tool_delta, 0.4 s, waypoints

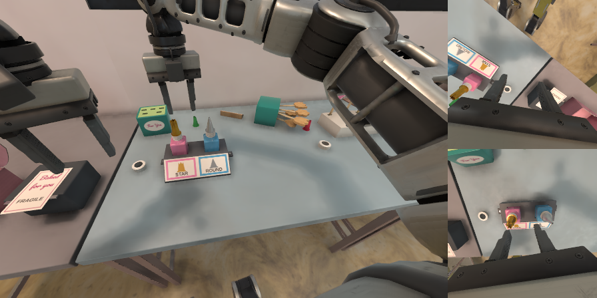R -111 181 365, 0 100 0, 94 0 33, 47. L -231 174 175, 0 100 -1, -85 0 -53, 62. Base. Head -16 42. Camera 378, 0 67 74, 100 0 0

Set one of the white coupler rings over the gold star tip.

R472623482500500500500 L405474582501499448500 B500500500
